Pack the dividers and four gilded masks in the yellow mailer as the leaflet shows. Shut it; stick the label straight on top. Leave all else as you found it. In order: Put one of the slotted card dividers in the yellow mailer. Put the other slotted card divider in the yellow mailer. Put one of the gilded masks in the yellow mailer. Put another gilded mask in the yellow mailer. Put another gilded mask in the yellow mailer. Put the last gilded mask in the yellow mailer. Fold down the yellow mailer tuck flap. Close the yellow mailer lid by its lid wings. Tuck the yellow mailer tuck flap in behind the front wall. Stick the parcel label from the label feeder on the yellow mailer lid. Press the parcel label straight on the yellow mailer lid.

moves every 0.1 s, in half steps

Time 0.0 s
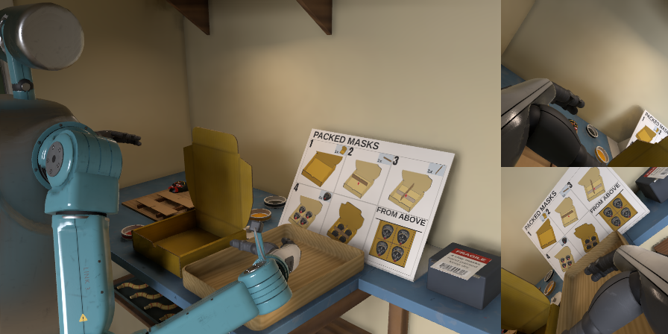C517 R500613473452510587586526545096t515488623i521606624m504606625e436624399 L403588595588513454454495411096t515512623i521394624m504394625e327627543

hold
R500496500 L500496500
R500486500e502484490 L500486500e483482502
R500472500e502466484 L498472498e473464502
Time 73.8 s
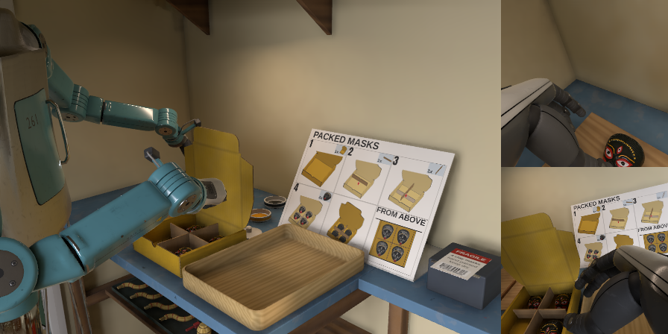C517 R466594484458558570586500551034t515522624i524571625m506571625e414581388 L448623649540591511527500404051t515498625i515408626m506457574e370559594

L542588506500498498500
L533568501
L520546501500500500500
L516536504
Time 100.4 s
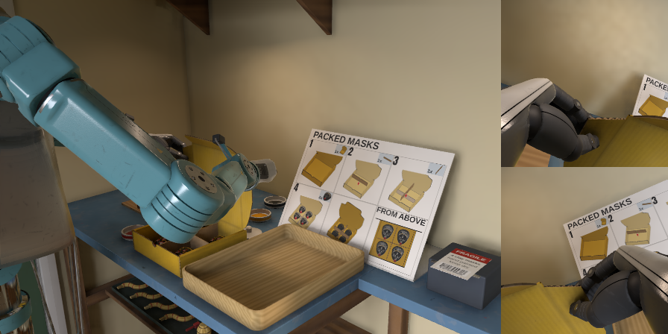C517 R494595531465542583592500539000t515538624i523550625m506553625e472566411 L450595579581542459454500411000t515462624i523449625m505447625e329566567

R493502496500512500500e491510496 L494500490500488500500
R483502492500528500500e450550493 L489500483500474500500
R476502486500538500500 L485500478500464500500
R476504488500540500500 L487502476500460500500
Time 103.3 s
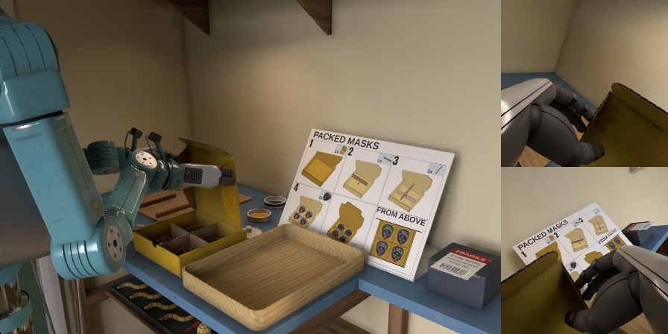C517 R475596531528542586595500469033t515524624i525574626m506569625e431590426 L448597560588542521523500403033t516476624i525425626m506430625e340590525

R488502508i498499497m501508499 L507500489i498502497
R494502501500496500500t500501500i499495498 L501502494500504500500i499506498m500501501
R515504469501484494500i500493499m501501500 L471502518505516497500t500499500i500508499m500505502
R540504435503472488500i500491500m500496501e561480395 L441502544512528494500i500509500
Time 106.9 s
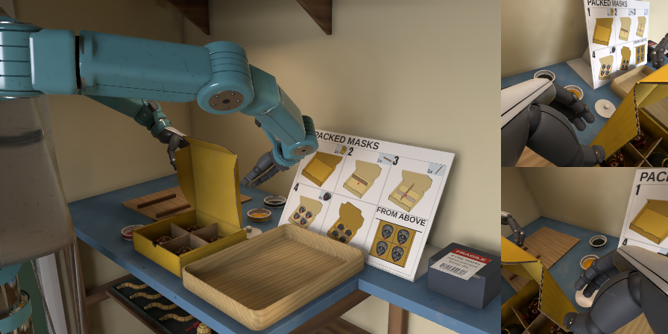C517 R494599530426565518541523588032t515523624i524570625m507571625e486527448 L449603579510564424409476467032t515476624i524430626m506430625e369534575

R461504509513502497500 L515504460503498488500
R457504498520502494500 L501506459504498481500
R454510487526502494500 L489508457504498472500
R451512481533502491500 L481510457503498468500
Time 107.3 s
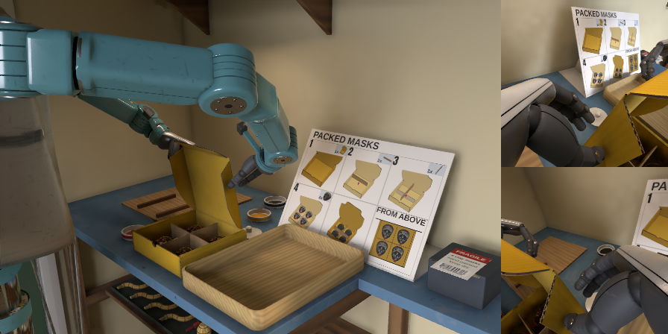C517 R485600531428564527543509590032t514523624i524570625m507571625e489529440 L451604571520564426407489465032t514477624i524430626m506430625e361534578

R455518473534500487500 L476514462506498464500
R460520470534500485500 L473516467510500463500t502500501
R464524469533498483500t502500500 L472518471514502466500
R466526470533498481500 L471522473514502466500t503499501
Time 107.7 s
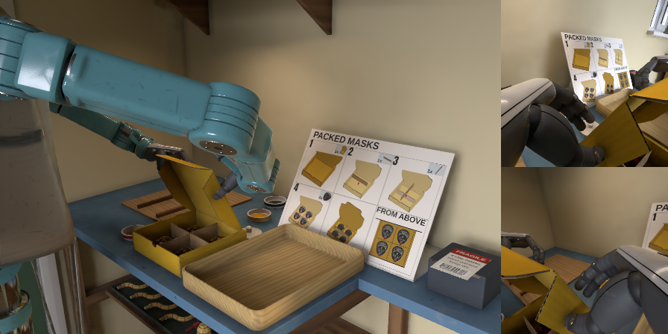C517 R477604525435563543542483589032t514523624i524570625m507571625e487542424 L446607564535563431407515466033t513477625i524430626m506430625e347545579

R467530472532498479500t503500501 L473524473516502467500t504499500
R469532472530498476500 L473528475518502467500
R471534475528498476500 L475530476520502468500
R473538475529500474500 L476532478519502470500
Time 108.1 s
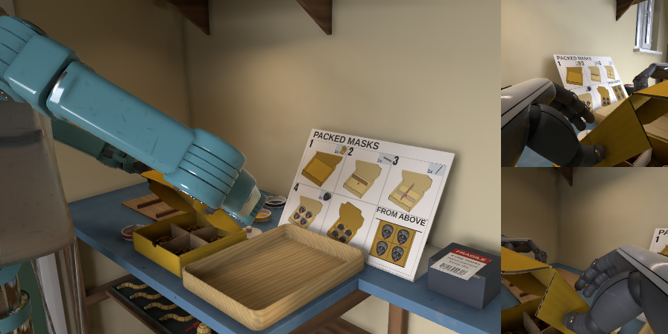C517 R472610520445563555535457583032t515523625i524570625m507571625e479556413 L441612560549562439413540471032t515476625i524430626m506430625e336558573

R474538478527502473500t502500500 L478532479521502470500t503500500
R478538481523502470500 L480534481523500470500
R481538483521504470500 L481536483525498473500t502500500
R483538486519508470500 L483536486526496475500
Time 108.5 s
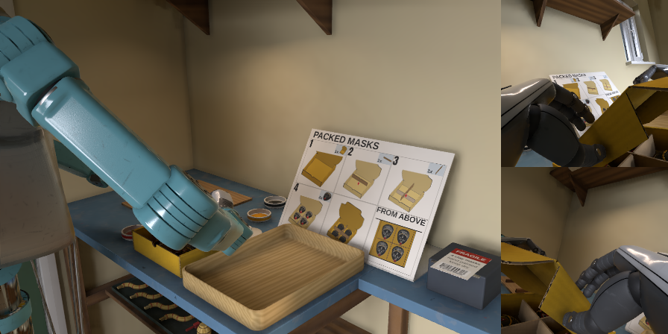C517 R468617516460562567525437574032t516523625i524570625m507571625e469568407 L437619557561560449423561480032t517476624i524430626m506430625e331569564

R485534486517512469500 L485534486528494478500
R486530489514514466500 L489532487529492480500
R487528493510516467500 L491528488529488482500t499500500
R489524495507518471500t500501499 L492526488526486485500
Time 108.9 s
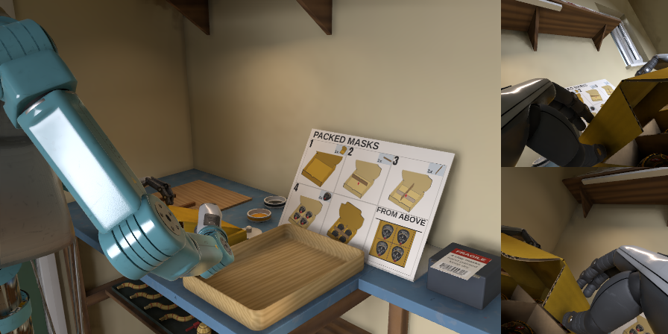C517 R466623514481562576516425564033t517523625i524571625m507571625e457577404 L434625556573560466434575490032t517476624i524430626m506430625e328576555

R493514496504512482500t499501499 L495516493516490491500
L498508498
Rt499499500 Lt500502500
R500502502500500500500i499499500 L502504498500500500500t499502500
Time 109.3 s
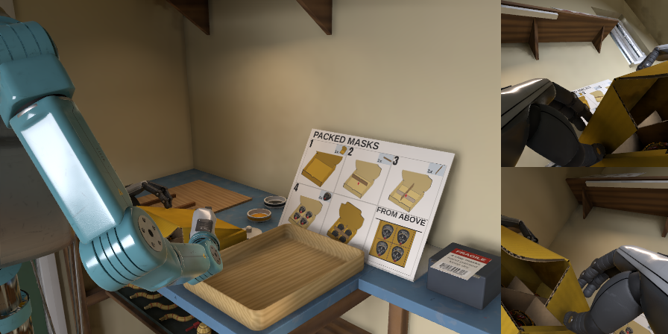C517 R465625514490561578513423562032t516523624i524571625m507571625e452579402 L434626555576559474438578493031t516475624i524429626m506430625e327578552

Lt499503500i499501499
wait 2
Ri500498500 L500506500t498504501
hold
Li500501500
L502506498t498505501
hold
Lt498506501
L502508500
Ri501498499 Lt497506501
Lt497507501
R502502498500502498500t499497500i501501499m500503500 Li501502501
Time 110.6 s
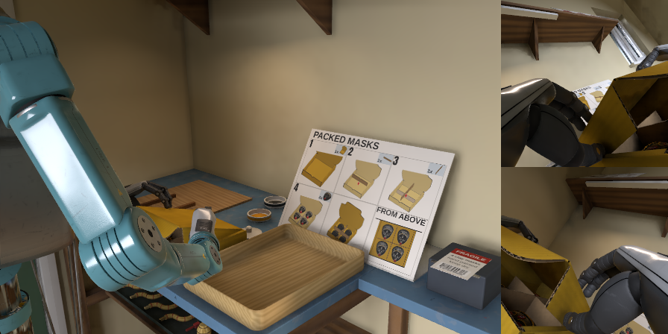C517 R465625514491561578513423562033t516523624i524571625m507571625e452579403 L434626555577559474438578493030t516475624i523429625m506429625e327578552

R507500485503510486500t499491500i500508500m500509500 Lt497508501
R513492472505518479500i500509500
R510466463502520490500t500494500
R502438464496518507500i499503500 Lt496509500i500501499
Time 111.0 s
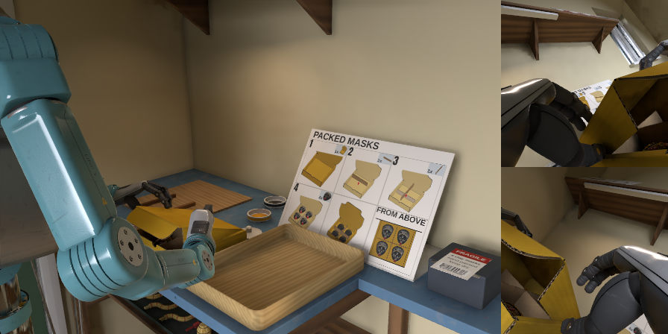C517 R467622509504560580512420559049t515515624i524579625m507579625e445580396 L434626555577559474438578493030t516475624i524430626m506429625e327578552

R490424473491514521500i499500500 L502506498
R476426486489510530500
R461442501488510536500 L500508500
R445460516488510536500 Lt496508501i499500500
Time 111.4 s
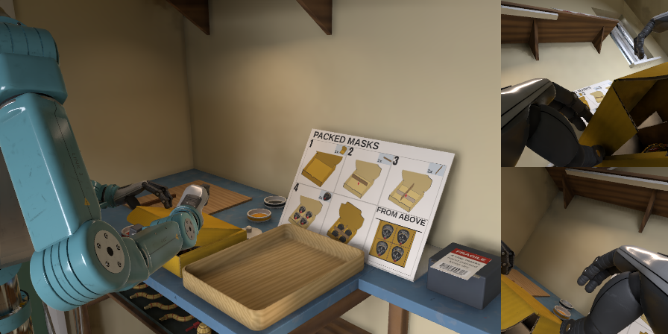C517 R463608505498567574532430564050t515514624i523579625m507579625e442577386 L434626555577559474438578493031t515476624i524430625m506429625e327578552

R435472526488510536500
R427478532488510536500
R415488540488508536500
R405498546488508536500
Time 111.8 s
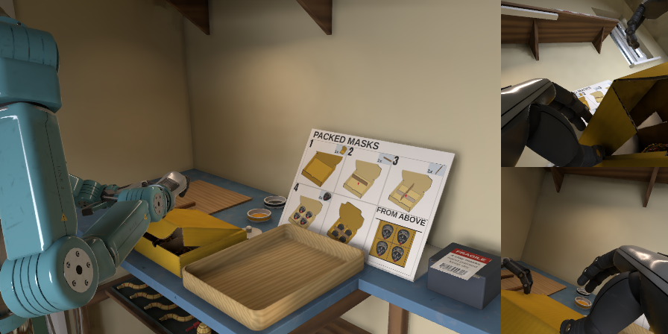C517 R446603511485571569553447566050t515514624i523579625m507579625e429583391 L434626555577559474438578493031t515476624i523430625m506429625e327578552

R401504549488508534500 Lt497509501
R404512552486508534500
R420532562489508528500
R440550564491506522500
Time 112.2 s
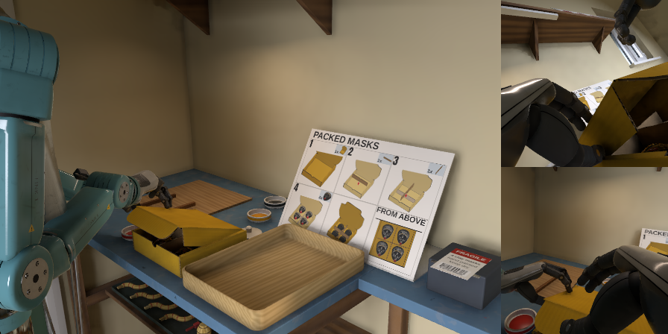C517 R427606522472572564568468566050t515514624i523579625m507579625e408589405 L434626555577559474438578493031t515476624i523430625m506429625e327578552

R467538544 Lt497510501
R490514518499500504500 Li501500500
R500502502
Lt496510501
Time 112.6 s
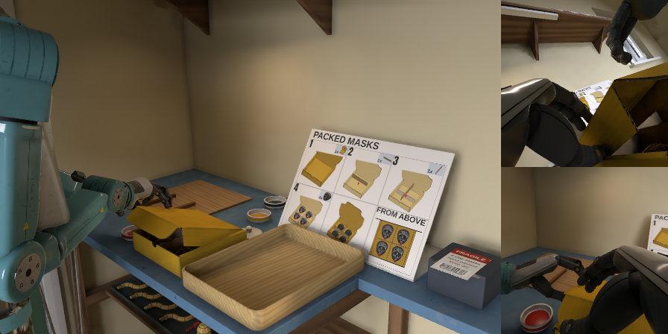C517 R422611528469571563570473566050t515514624i523579625m507579625e403589411 L434626555577559474438578493031t515476624i524430625m506429625e327578552

hold
R507508506 Li499500500
R516522518498502502500
R525530526500504498500
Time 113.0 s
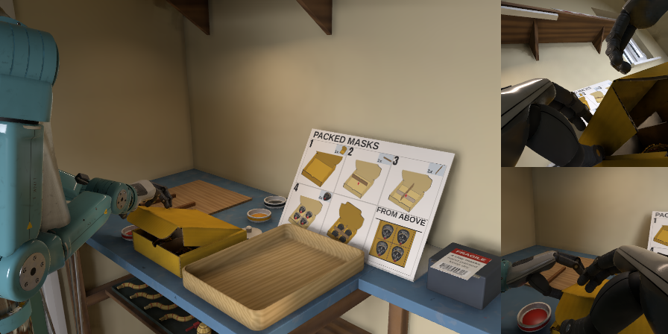C517 R424614530469572562571473566050t515514624i523579625m507579625e405590413 L434626555577559474438578493032t515476624i524430625m506429625e327578552

R527530527508502492500
R525526524513500487500 Lt497511501
R526524522517500481500
R524522522516500483500
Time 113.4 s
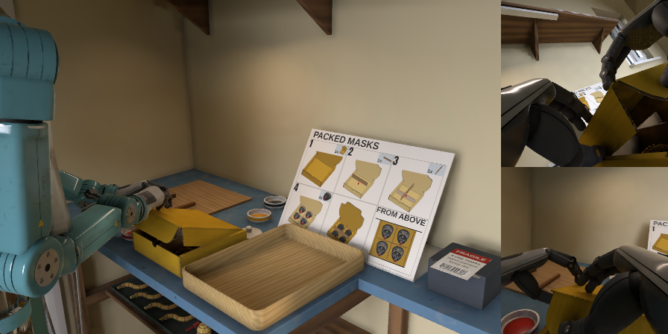C517 R429619535476568569567460562053t516511624i523579625m507579625e408591416 L434626555577559474438578493032t515476624i523430625m506429625e327578552

R522518519510500490500t499503500
R519518517506500493500t498504500 L500508500
R512524511506502493500t498505500
R505528505506502491500t497506500
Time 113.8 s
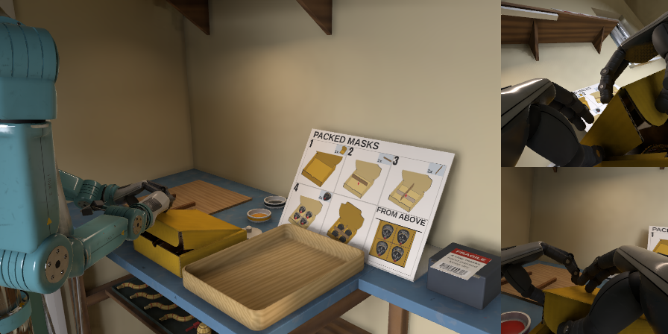C517 R432623537480565573565453560054t517510624i523579625m507579625e411591419 L434626555577559474438578493032t514477625i523430625m506429625e327578552

R498530500506500493500t497507500
R498522500503500495500t496508500
R500512500t496508500
Rt498506500i500499500m500498500
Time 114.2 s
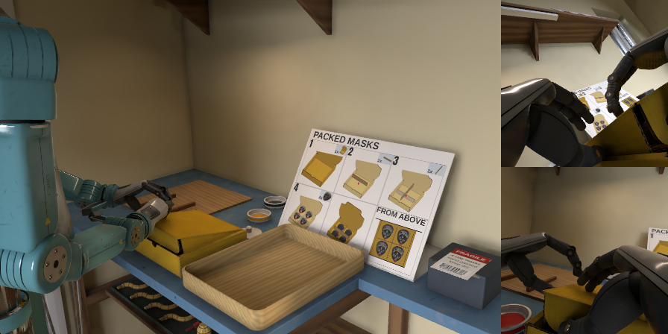C517 R431626537482565574564450559053t516512625i523579625m507581625e410591419 L434626555577559474438578493032t514477625i523430625m506429625e327578552

Rt500508499i500496500m499495500 Lt498511500
Rt500512499i500494500m499493499
R502502502i500496500
R495498497497500505500t500510499 Lt499511501
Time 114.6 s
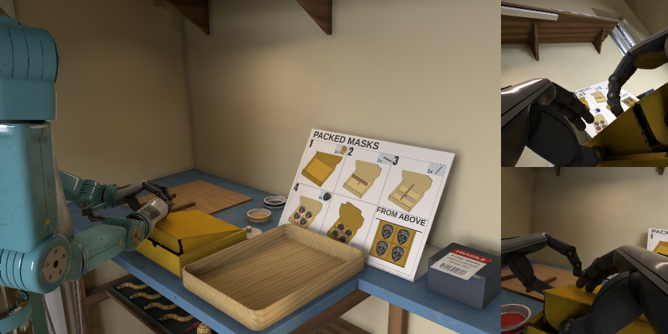C517 R431626537482565574564450559048t516514625i523574625m507581625e410591419 L434626555577559474438578493032t515477624i523430625m506429625e327578552

R484496488491500510500t500506499i500501500m500495499
R479502483486502515500t500504499i500502500m500496499
R479510483484502517500t500502500m500496500
R486522491t499499500i500502500m499497500
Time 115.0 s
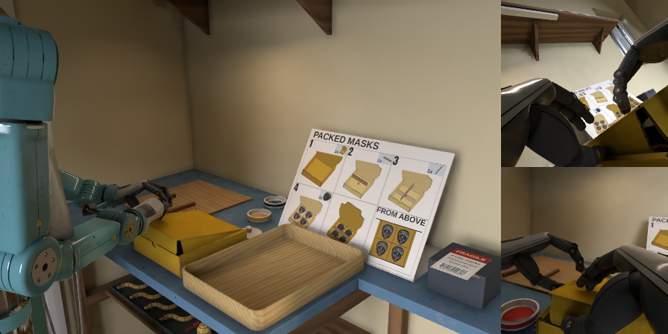C517 R428626534477568570568460561048t516517624i523576625m508585625e407590417 L434626555577559474438578493032t515477624i523430625m506429625e327578552

R489536493498498502500t499496500i500504500m499495500
R491546496500498498500t499497500m498493500
R498524500m499495499
R498510500500500500500m499495499
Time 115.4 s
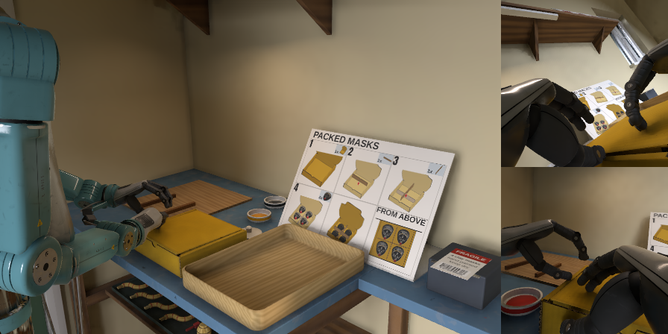C517 R427632533478567570567459561051t515514624i524579625m507581625e407591417 L434626555577559474438578493032t515477624i523430625m506429625e327578552

R500504500
Rm499495500
R500500500500500500500
Rm499495500
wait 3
R498510500m500497499
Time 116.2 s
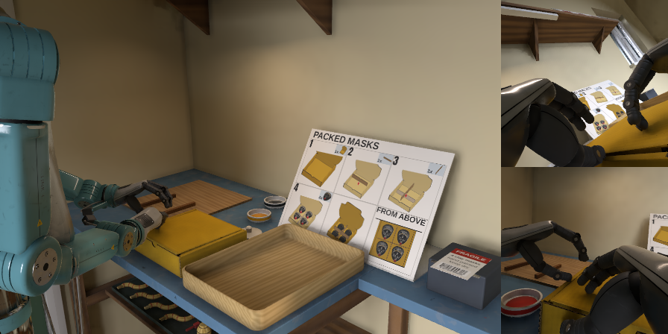C517 R427631533478567571567458561050t515514624i524580625m506579625e407591417 L434626555577559474438578493032t515477624i523430625m506429625e327578552

R498518500
R498516500498500500500
Lt498510502
Rm500497500
Lt498510501
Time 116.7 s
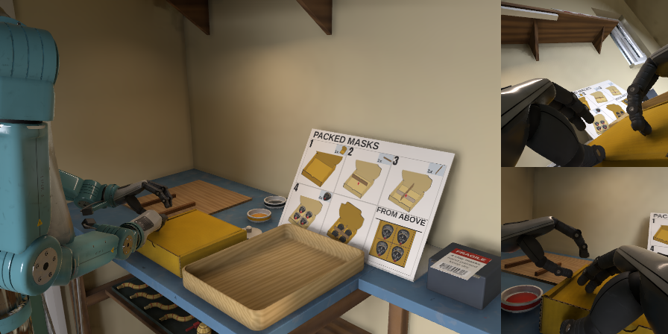C517 R427633533479567571567457561050t515514624i524580625m506579625e407591418 L434626555577559474438578493032t515476625i523430625m506429625e327578552

hold
R498488489t500506500i500495500m500494500 L497494505t500495500i500506500m500506500
R497460470t500511500i500489500m500489500 L490468516495496503500t500488500i500511500m500511500
R508440448t500512500i500488500m500489500 L489454520491492504500i500512500m500512500
